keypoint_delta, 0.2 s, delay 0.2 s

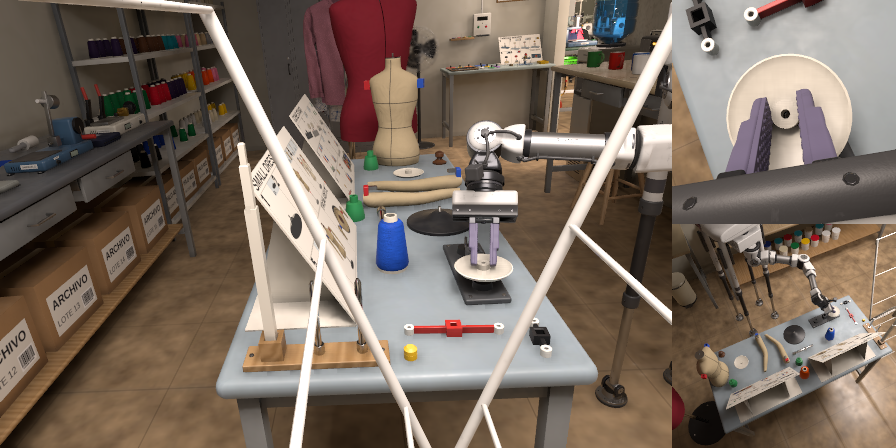R 229 399 756, -15 79 -60, -97 1 26, 21. Base. Camera 467, -3 38 92, 100 8 0

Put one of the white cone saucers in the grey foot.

R500515500479501505520500495
